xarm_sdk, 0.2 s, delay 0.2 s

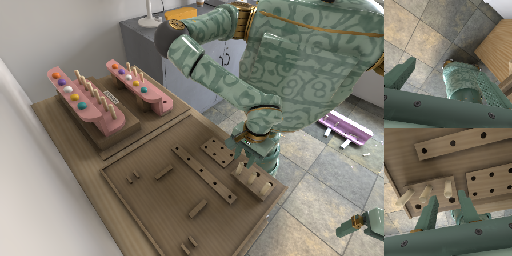R 397 -60 113, 1 0 -100, -36 -93 0, 36. L 498 278 111, 0 0 -100, 0 -100 0, 110. Base. Camera 797 -83 638, -63 -25 -74, -42 91 5
right.set_servo_cartesian([396.6, -60.4, 112.9, -179.9, -0.4, -21.4])
right.set_gripper_position(281)
left.set_servo_cartesian([498.0, 278.2, 111.1, 180.0, 0.1, 0.0])
left.set_gripper_position(850)
base.move(0.0, 0.0, 0.0)

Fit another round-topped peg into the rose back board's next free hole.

right.set_servo_cartesian([397.4, -60.2, 91.8, -179.9, -0.4, -21.4])
left.set_servo_cartesian([497.9, 278.1, 111.1, 180.0, 0.1, 0.0])
